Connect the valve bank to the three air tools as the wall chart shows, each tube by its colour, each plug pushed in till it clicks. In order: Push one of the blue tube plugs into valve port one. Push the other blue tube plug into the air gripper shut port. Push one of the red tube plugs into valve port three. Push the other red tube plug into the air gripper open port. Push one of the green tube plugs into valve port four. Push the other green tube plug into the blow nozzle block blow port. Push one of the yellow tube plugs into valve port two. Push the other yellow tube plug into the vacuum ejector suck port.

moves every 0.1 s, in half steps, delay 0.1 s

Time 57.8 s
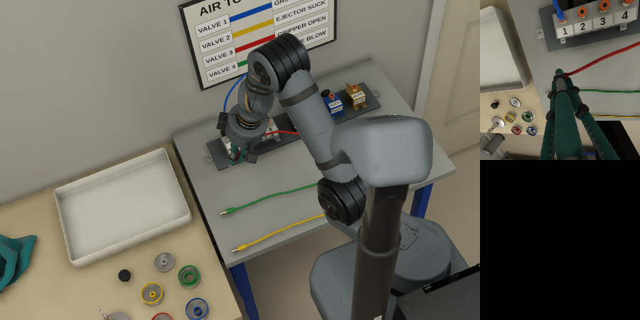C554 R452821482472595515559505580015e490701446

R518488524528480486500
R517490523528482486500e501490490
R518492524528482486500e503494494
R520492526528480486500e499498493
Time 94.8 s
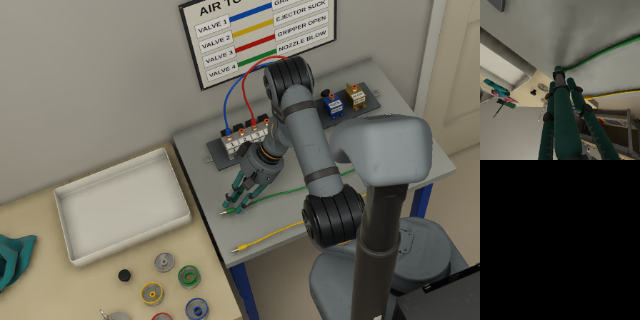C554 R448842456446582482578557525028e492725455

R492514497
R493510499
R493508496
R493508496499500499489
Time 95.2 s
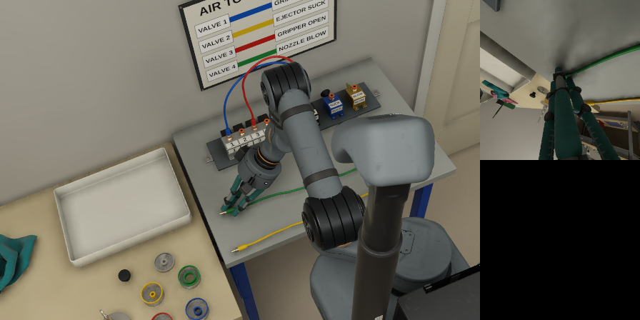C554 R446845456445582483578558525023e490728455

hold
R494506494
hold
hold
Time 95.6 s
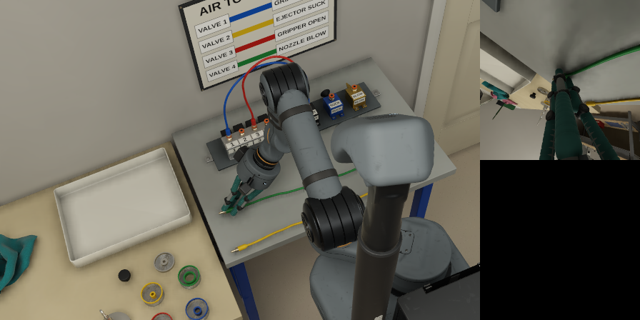C554 R445846456445582483578557525016e489728454

hold
R497504494500498500506
hold
hold
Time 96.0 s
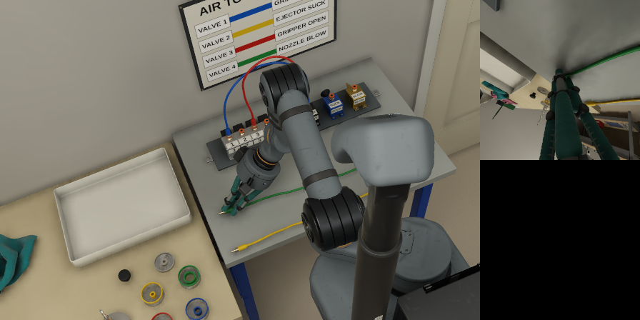C554 R445846456445582483578557525016e489728454

hold
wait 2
Re499504496
R497504497e500510483
Re502514473
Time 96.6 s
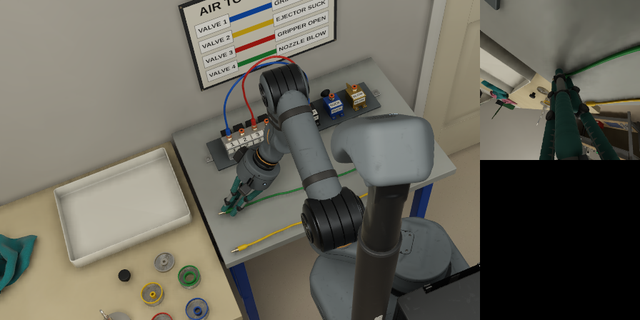C554 R445846456445582483578557525016e489728454

Re503516466
Re503516463
hold
Re506520469
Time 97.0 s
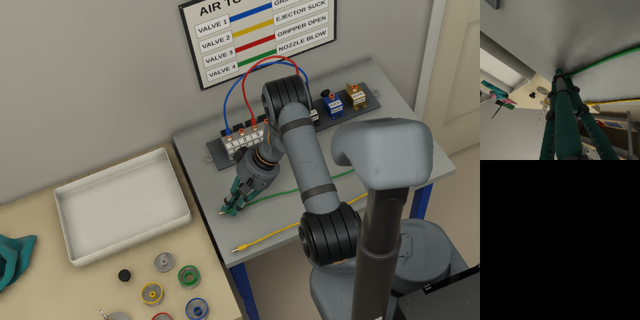C554 R445845455446582483578557525016e490730447

hold
R499504499499500499490
R504480504
R511450514501498499500
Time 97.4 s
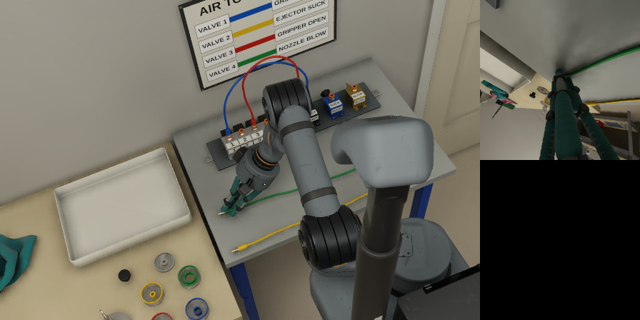C554 R445845455446582483578557525016e490730446

R520438526510492496500e516470436
R527444533520486492500e515476424
R528454531528482486500e505464445
R522466534530482485500
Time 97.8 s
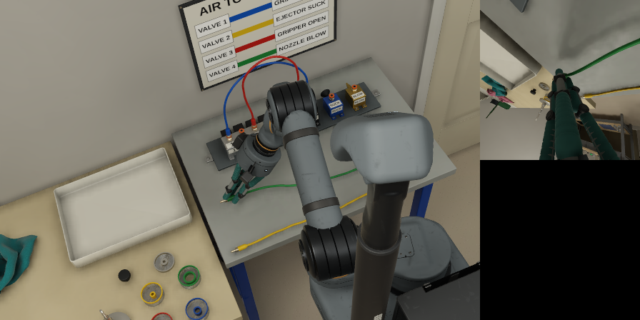C554 R449834460449585486578553534015e493723437

R518474535527480485500
R518476533526480486500
R518478530528480486500
R518478530528480486500
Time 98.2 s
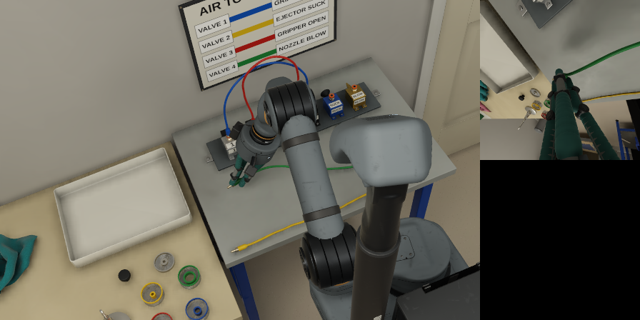C554 R453827468460591499576535554015e492716431

R520480531527480485500
R520482531526480486500
R518484530526480486500
R518484530527480485500
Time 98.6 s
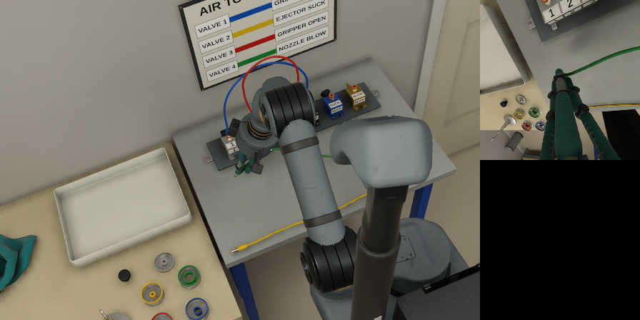C554 R457823474468594512569514571015e492711425

R517486531527478485500
R518488533527478485500
R520490531527480485500
R520490531526482483500
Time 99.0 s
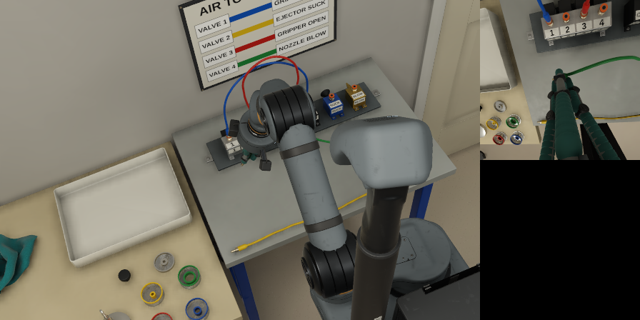C554 R462819482476593529555488583015e491709421

R518490530526480483500
R517492531526480483500
R517492531526480483500
R517494531527480485500
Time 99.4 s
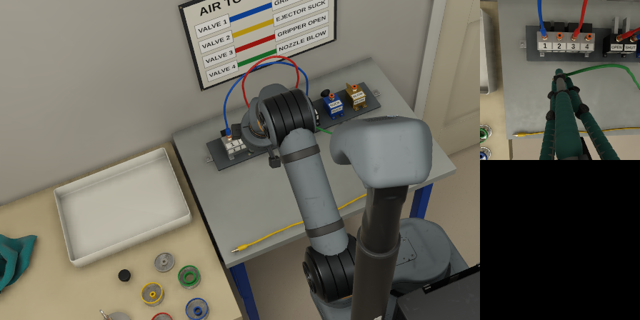C554 R466817489482588543539466586015e491709419

R518496530527482485500
R518496530526482483500
R517500531526482483500
R515502533527482482500
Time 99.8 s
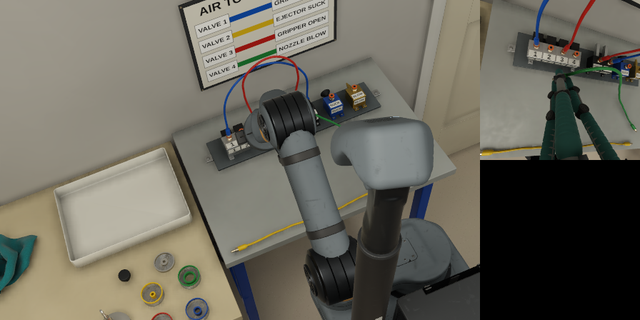C554 R469816495485581556523448582015e491709419

R515502530527482482500
R515504530527482482500
R511506534527484482500
R510508538527484482500
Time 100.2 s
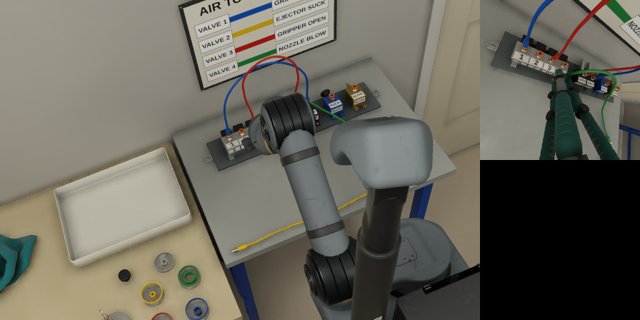C554 R472816502486570570504430571015e491714421

R510514547523488486500
R508518554514492492500
R501518550507496496500
R496516535
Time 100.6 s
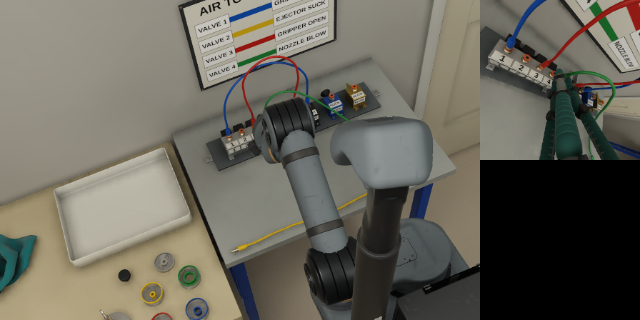C554 R474819512486560579490420559015e491723427

R496510518
hold
hold
hold
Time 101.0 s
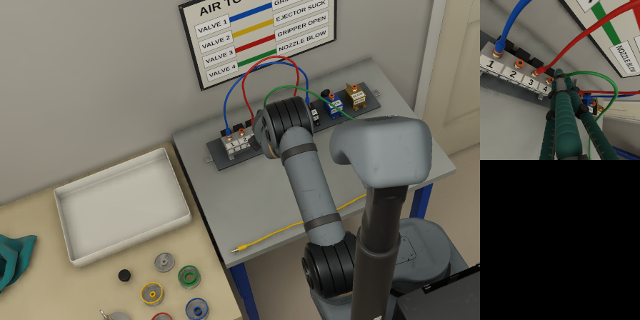C554 R473822517486559579489419558015e491726431

hold
hold
hold
hold
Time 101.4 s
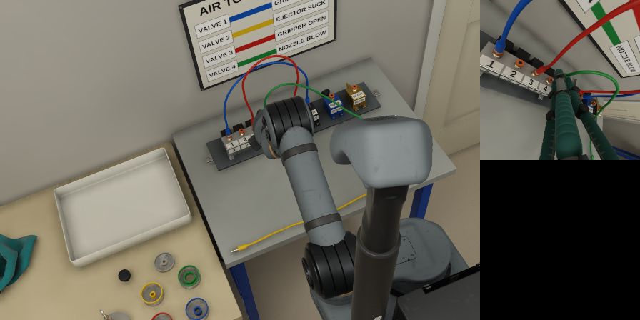C554 R473822517486559579489419558015e491726431

hold
hold
hold
hold
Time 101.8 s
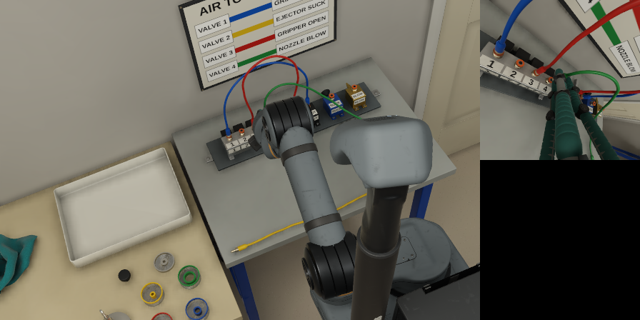C554 R473822517486559579489419558015e491726430

hold
hold
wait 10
R500500500503500500500
R501504501506500500500
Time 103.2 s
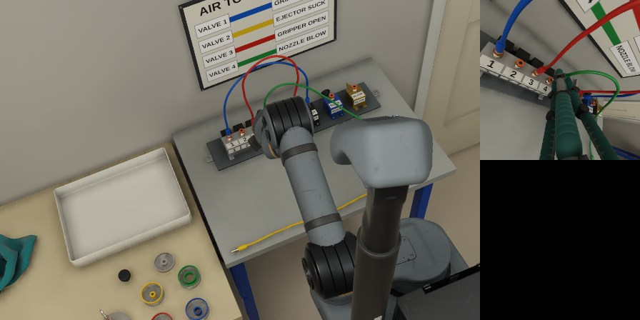C554 R473822517486559580489419558015e491727430

R503508503507500499500
R504510501
R503508500
R500508500
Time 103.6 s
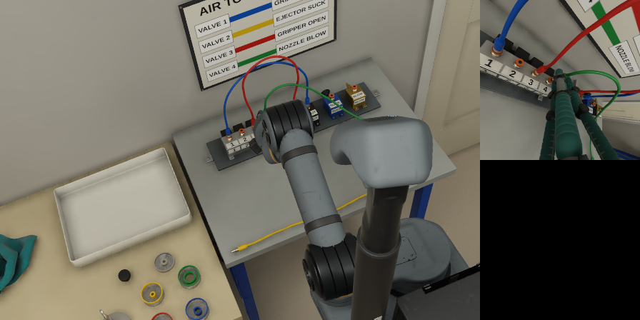C554 R474823517486556582489417555015e491729431

R500510500
R500512500
R500512500
R501512499
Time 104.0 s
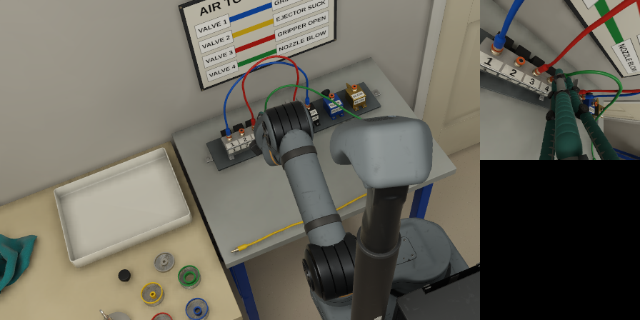C554 R474825517486556582489417555015e490731431

R501516499500500500500
R501518499
R503518497
R501520496
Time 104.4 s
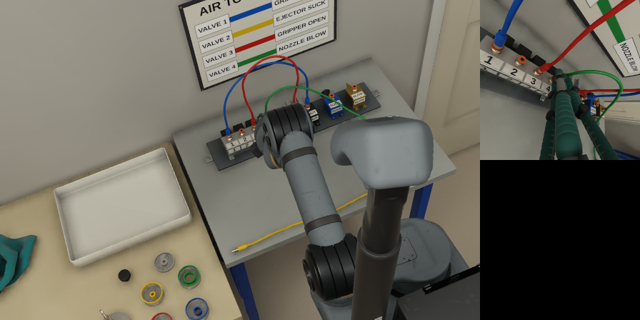C554 R474827517486555582489416554015e490733432

R501524496
R501528496
R503532494
R503532494
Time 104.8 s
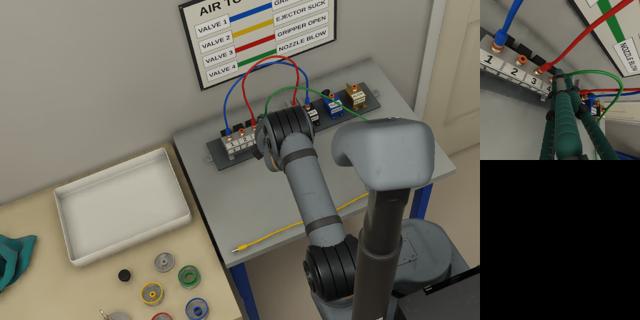C554 R474828517486554583489416552015e490735432

R503532494
hold
R499504504500500500500
hold
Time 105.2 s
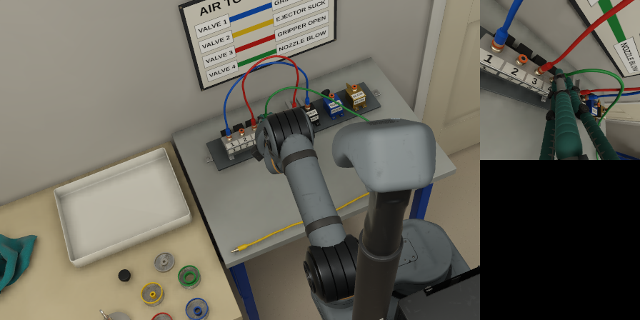C554 R474828517485552584489415551015e490736432

hold
hold
hold
hold
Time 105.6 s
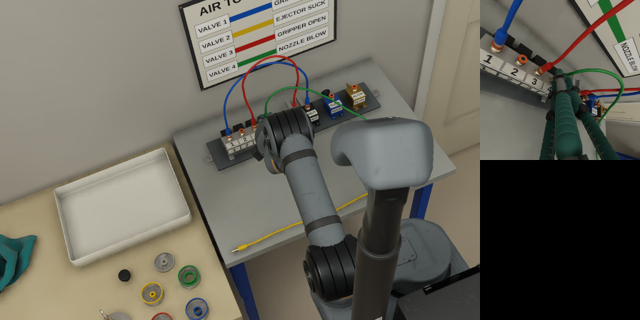C554 R474828518485552584489415551015e490736432

R499502501
hold
hold
hold
R500500500
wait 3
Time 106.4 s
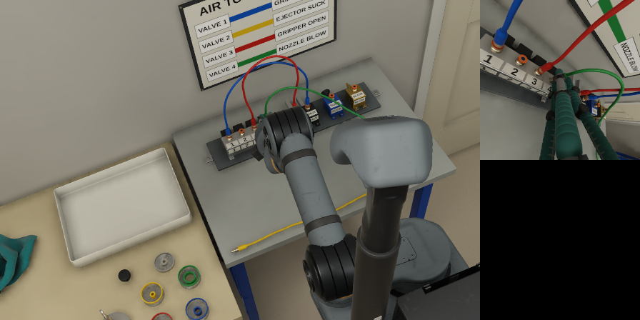C554 R474828518485552584489415551015e490736432

hold
R500500500500500500513
hold
hold
hold
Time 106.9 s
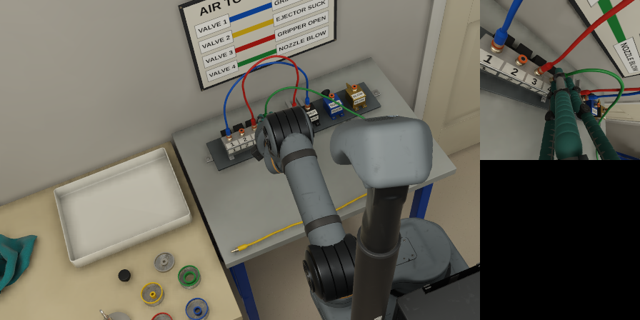C554 R474828518485552584489415551023e490736432

hold
hold
R503496492
R509486475
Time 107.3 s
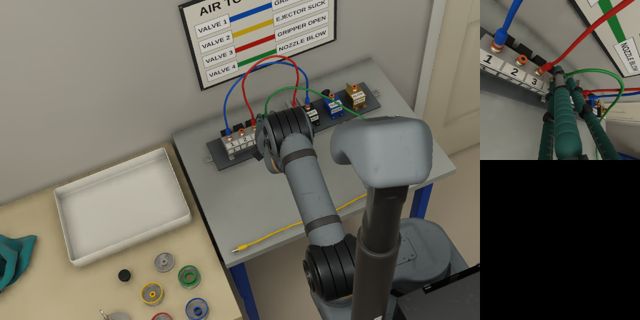C554 R474828517485552584489415551028e490736432

R520472458496502501500
R537462444489504506500
R547464445483508508500
R550474459474512511500
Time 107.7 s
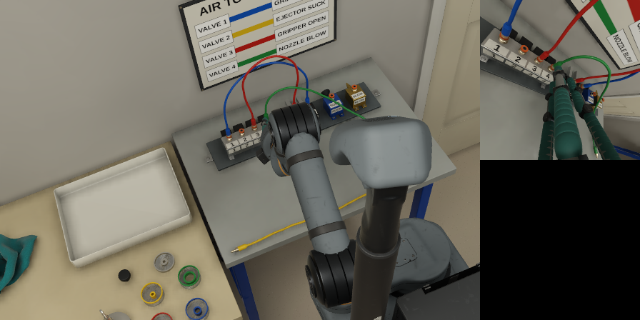C554 R479821507486556581492417556028e494727427

R545482472469514514500
R545486480467516513500
R547488482467516513500
R548490483469518511500
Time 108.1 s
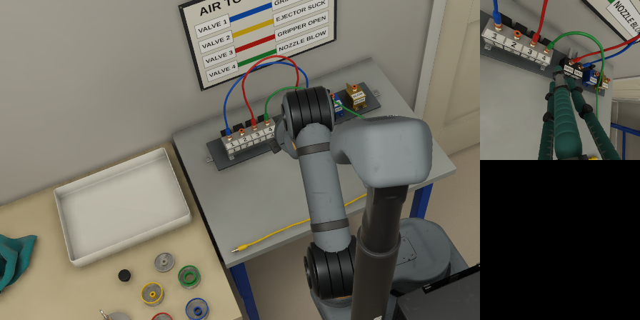C554 R489817501488572569507432573028e500713424

R551492486469520508500
R552494490467522507500
R552496493469522505500
R554498495472522503500
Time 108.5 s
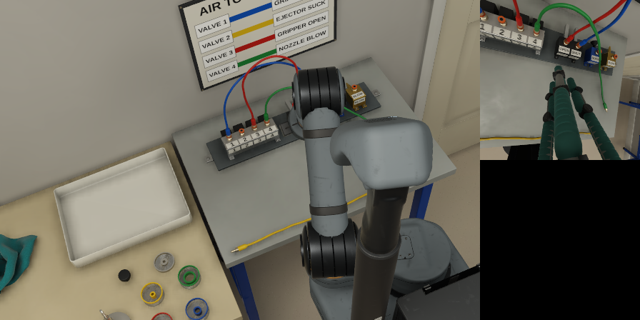C554 R500815498492585552523451584028e506703428

R552498496473522501500
R547500496476520501500
R541502499480516500500
R541502499482516498500
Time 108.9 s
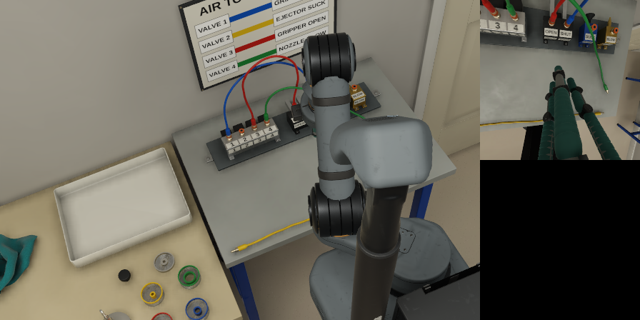C554 R510815497498593536536467587028e511695440

R545502497479520498500
R551504497477524497500
R554506500475526494500
R551506500476526493500
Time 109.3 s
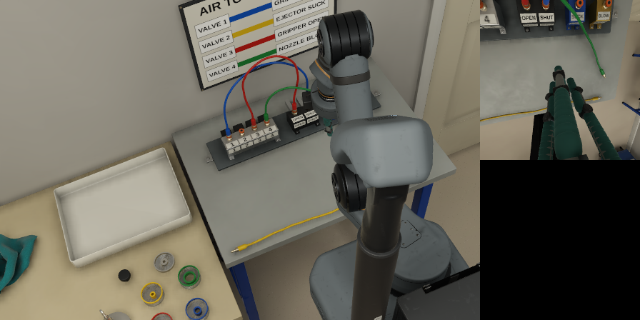C554 R521815497506598521550479584028e519692450

R549506502479526490500
R551508506479526487500
R554508509479526484500
R552510510480526483500
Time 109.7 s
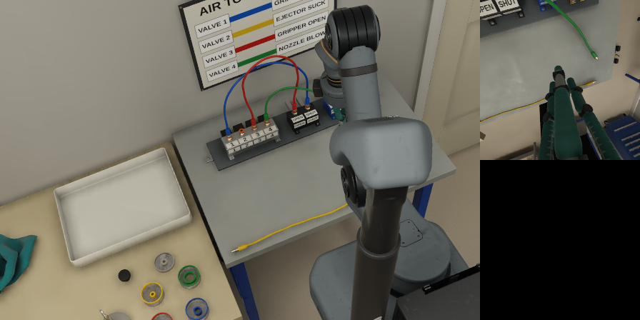C554 R532817498516599501565488575028e524697459

R552512510483526480500
R551514512486526477500
R549516513487526476500
R545520514487524476500
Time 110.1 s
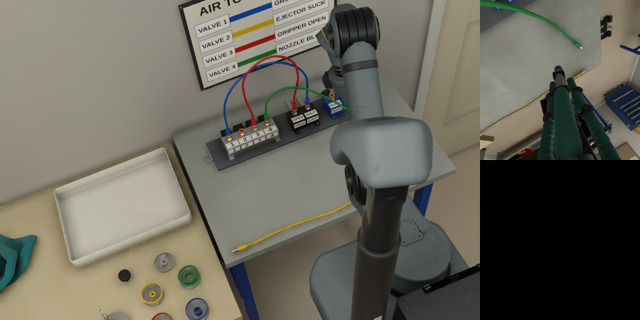C554 R543819500529594484577487562028e526707469

R545524517487524473500
R547526519489522472500
R547538527493516476500
R546550533496512482500
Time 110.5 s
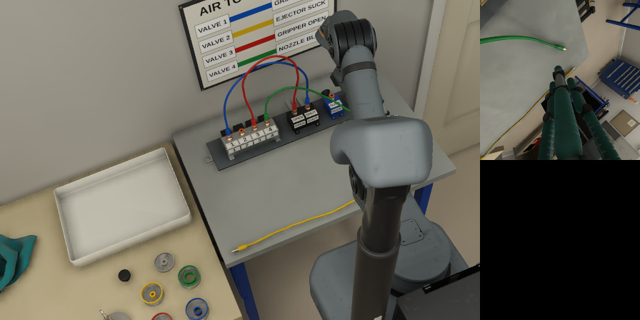C554 R553825504542585469584476550028e527724479

R535552530497508489500
R522544526
R510526516
hold
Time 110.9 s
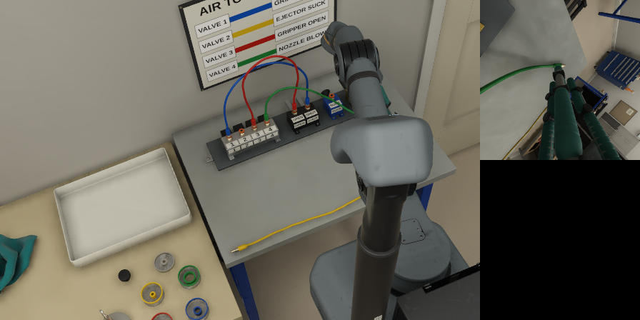C554 R560835510547581464584472546028e530745485

hold
hold
hold
hold
R511516492501500501500
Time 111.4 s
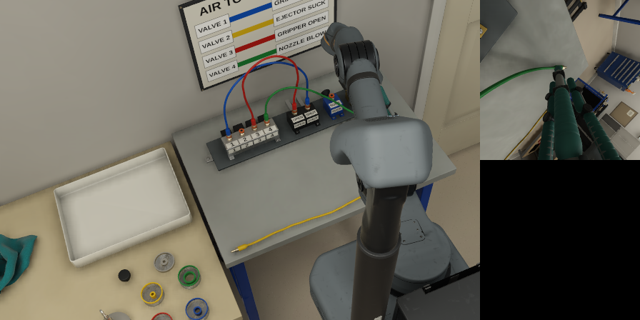C554 R560835510547581465584471546028e530746485

R524530482503502500500
R527532482
R520528486
R514524489501500501500
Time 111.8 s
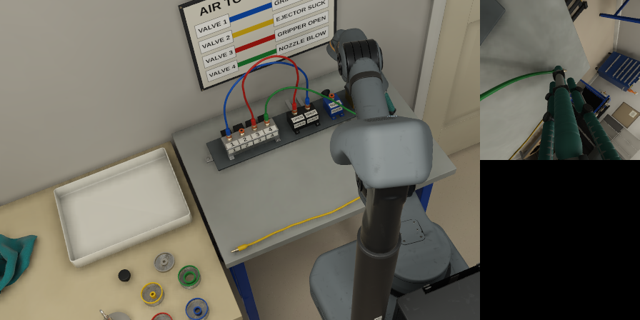C554 R564841507546582466584471545028e533745486

R510518493501500501495
R507512496
R507508496
R504504499
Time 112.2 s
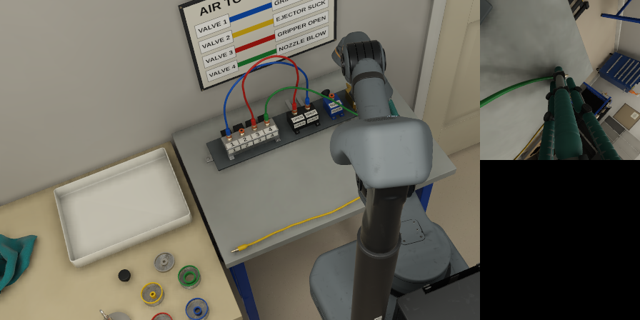C554 R567845505546582466585471545023e534746486

hold
hold
R503504500500500500490
hold
hold
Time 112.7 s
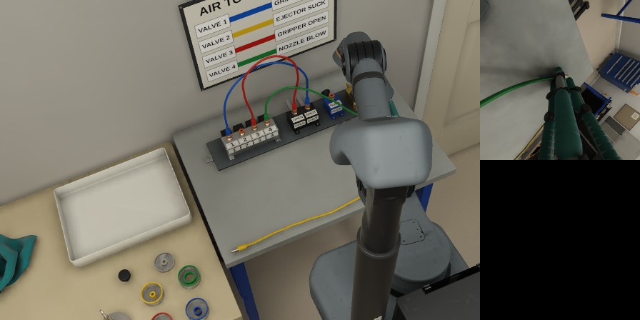C554 R567845505546582466585471545023e535746486

R501502499499500499492
hold
hold
R500500500500500500494
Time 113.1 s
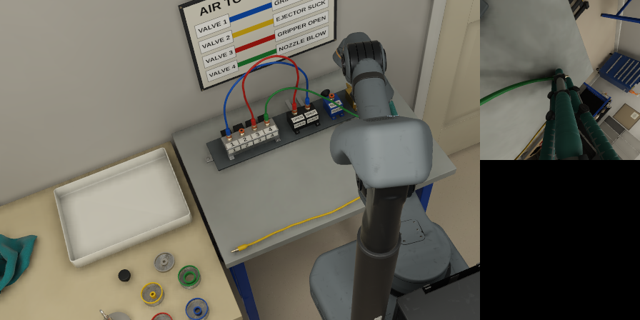C554 R567845505546582466585471545016e535746486

hold
hold
R494468506503500503490
R490436513506500506500
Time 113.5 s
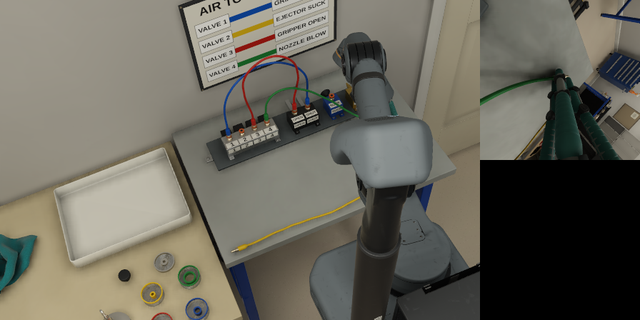C554 R567845505546582466585471545016e535746486

R486428514514502514500
R484440515521504524500
R483450520524504527500
R481458521525504528500
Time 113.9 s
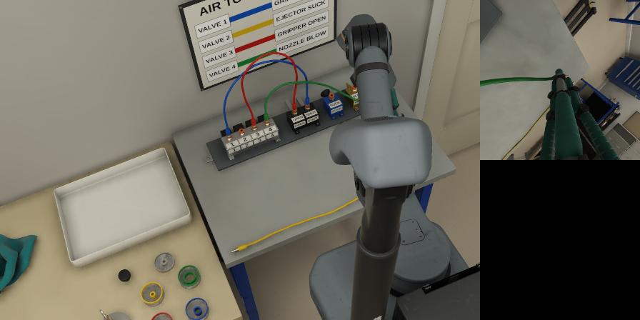C554 R564830509534591477588477540015e538723480

R480464523525502528500
R480468523525502528500
R480472523524504530500
R480476525524504530500
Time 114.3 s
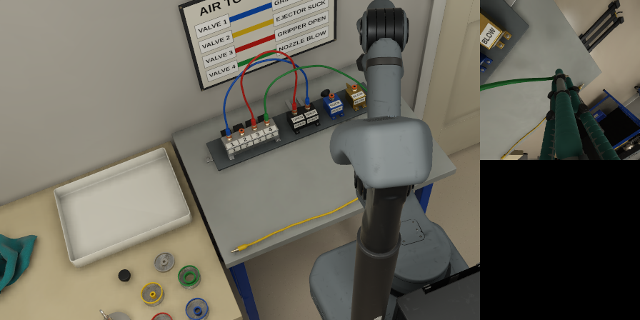C554 R559823514514599496593488535015e544710472

R481480527524502530500
R479482527527502530500
R479484527527502530500
R480486528525502531500
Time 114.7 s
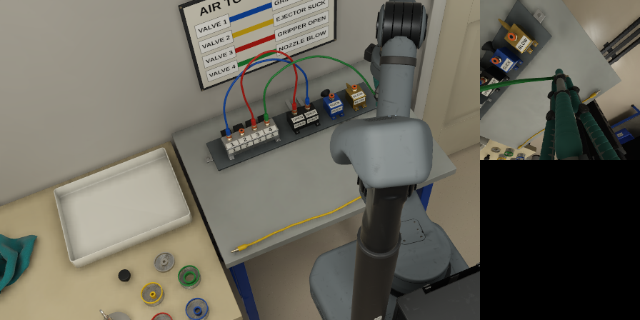C554 R556819519495599512595500533015e550705468

R481490530525502531500
R481494530525502531500e534510495
R481496530525502531500
R479496530525502531500
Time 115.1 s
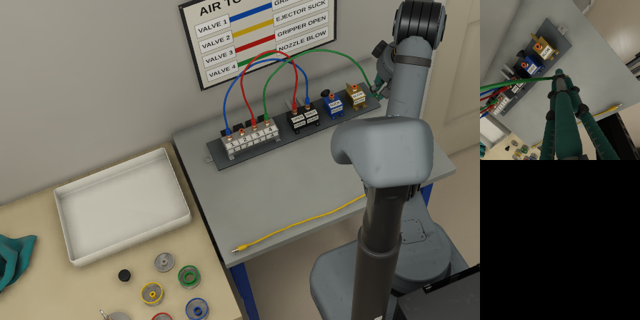C554 R552816525475592530593515532015e557704466

R480500531525502531500
R483504534527502533500
R483506534527502533500
R483508534527502530500
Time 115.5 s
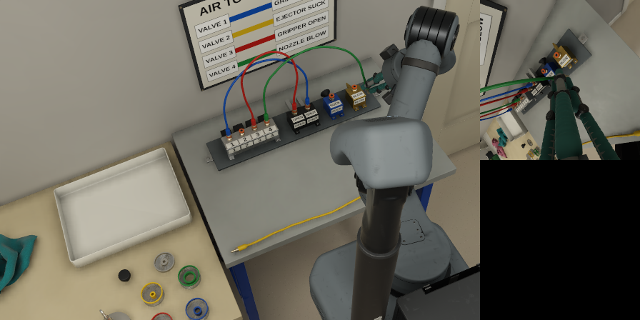C554 R548816531456577546589530535015e565711467

R480514539522502526500
R477520545518502521500
R480522542
R484518532504500504500
